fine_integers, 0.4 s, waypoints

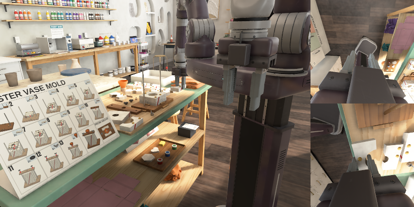R -65 -513 941, 0 0 -100, 51 -86 0, 30. L 338 288 1157, -1 0 -100, 35 -94 0, 42. Base. Camera 689 580 1307, -44 -83 -34, -88 48 -3
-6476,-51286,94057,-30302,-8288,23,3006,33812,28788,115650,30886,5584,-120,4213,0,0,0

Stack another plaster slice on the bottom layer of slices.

6518,-45101,98253,-30457,-7819,-93,2020,33911,28890,115593,30881,5581,-160,4213,-7,8,1
